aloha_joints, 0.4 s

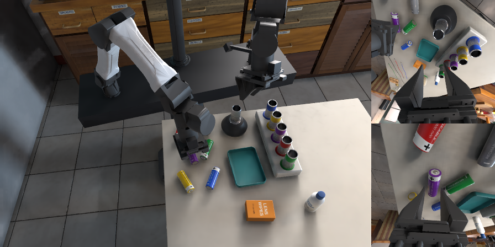R joints 35 28 97 36 98 29, 406 -58 33, 34 7 -94, -9 100 4, 35. L joints 27 -2 100 59 96 52, 351 135 193, 40 -9 -91, -40 88 -26, 45. Camera 836 -123 768, -59 8 -80, 22 97 -7
[0.464, -0.042, 1.750, 1.021, 1.674, 0.912, 0.60, 0.615, 0.497, 1.694, 0.626, 1.709, 0.512, 0.47]

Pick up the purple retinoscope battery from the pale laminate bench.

[0.465, -0.042, 1.750, 1.021, 1.674, 0.912, 0.60, 0.615, 0.519, 1.715, 0.579, 1.706, 0.502, 0.47]
